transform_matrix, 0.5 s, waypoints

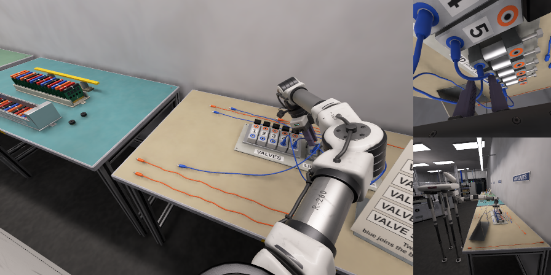R 871 -141 96, -16 -62 -77, 97 -25 0, 21. Base. Camera 246 32 592, 67 29 -69, 39 -92 0
matrix: 0.194 0.968 -0.161 0.871 0.742 -0.252 -0.621 -0.141 -0.642 0.002 -0.767 0.096; gripper: 0.021
base: 0.000 0.000 0.000

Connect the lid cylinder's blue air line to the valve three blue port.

matrix: 0.093 0.996 -0.018 0.904 0.985 -0.094 -0.148 -0.092 -0.149 -0.004 -0.989 0.219
